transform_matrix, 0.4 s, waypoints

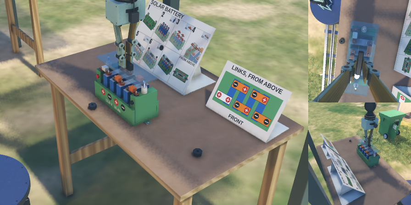R 519 -501 1005, -1 -1 -100, 100 0 -1, 17. Base. Camera -320 -1713 1787, 53 65 -55, 79 -61 3
matrix: -0.003 1.000 -0.006 0.519 1.000 0.003 -0.008 -0.501 -0.008 -0.006 -1.000 1.005; gripper: 0.017
base: 0.000 0.000 0.000

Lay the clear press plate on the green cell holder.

matrix: -0.003 1.000 -0.006 0.519 1.000 0.003 -0.008 -0.501 -0.008 -0.006 -1.000 0.985; gripper: 0.000
